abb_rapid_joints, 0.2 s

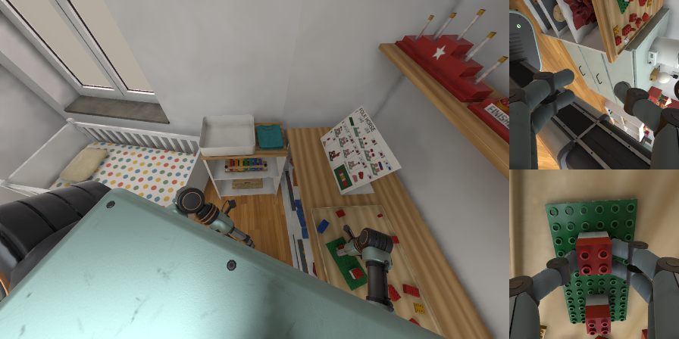R joints -9 9 91 9 -81 47, 363 -295 46, 2 -1 -100, 69 -72 2, 25, tips 0 -21 144, 12 21 146, -12 21 145. L joints -38 15 139 59 -94 103, 190 95 272, -9 -73 -68, -3 -68 73, 39, tips 0 29 146, 12 -28 147, -12 -28 147. Torso joints 920. Base. Camera 111 29 868, 50 21 -84, 39 -92 0
T_ROB_R: MoveAbsJ [-8.8,9.3,90.7,8.6,-80.8,46.6], vmax, fine, tool0;
T_ROB_R: g_MoveTo 25.1;
T_ROB_R: Set_thumb [0.0,-20.9,144.3];
T_ROB_R: Set_index [11.5,21.3,146.0];
T_ROB_R: Set_middle [-11.5,21.3,145.5];
T_ROB_L: MoveAbsJ [-37.9,14.5,138.9,58.6,-94.1,102.9], vmax, fine, tool0;
T_ROB_L: g_MoveTo 39.4;
T_ROB_L: Set_thumb [0.0,29.0,145.6];
T_ROB_L: Set_index [11.5,-27.6,146.6];
T_ROB_L: Set_middle [-11.5,-27.6,146.6];
Set_torso [920.0];
Set_base [0.0,0.0,0.0];

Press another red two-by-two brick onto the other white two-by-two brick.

T_ROB_R: MoveAbsJ [-8.8,9.3,90.5,8.7,-80.9,46.7], vmax, fine, tool0;
T_ROB_R: g_MoveTo 10.6;
T_ROB_R: Set_thumb [0.0,-13.9,141.8];
T_ROB_R: Set_index [11.5,15.8,145.1];
T_ROB_R: Set_middle [-11.5,16.3,144.5];
T_ROB_L: MoveAbsJ [-37.7,14.4,139.0,58.5,-94.5,103.1], vmax, fine, tool0;
T_ROB_L: g_MoveTo 39.2;
T_ROB_L: Set_thumb [0.0,28.9,145.9];
T_ROB_L: Set_index [11.5,-28.0,145.8];
T_ROB_L: Set_middle [-11.5,-28.0,145.8];
Set_base [0.1,0.1,0.0];
